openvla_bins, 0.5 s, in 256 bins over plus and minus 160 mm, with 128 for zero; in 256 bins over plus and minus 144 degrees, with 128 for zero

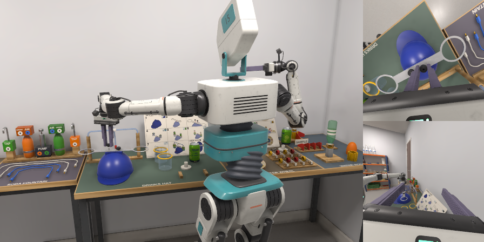R 344 -291 1634, -97 2 24, 23 -18 96, 128. L -404 128 1608, 1 97 26, -96 -6 26, 25. Base. Camera 693, -1 -97 -26

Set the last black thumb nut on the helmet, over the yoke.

128 128 128 128 128 128 255 128 138 130 128 128 128 1 128 128 128
